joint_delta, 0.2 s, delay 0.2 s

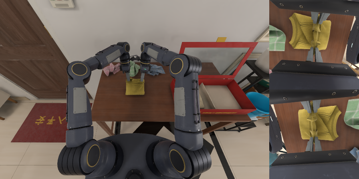R joints -13 60 3 53 -9 90 -68, 548 -54 78, -35 12 -93, 94 0 -35, 5. L joints 2 68 44 51 -41 97 -53, 551 46 78, -35 -12 -93, -94 1 35, 6. Torso joints 425. Base. Head 0 54. Camera 47 0 649, 58 0 -81, 0 -100 0

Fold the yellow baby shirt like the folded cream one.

R513581499382501557481498 L469570481372492545448498 B500500500 E500500
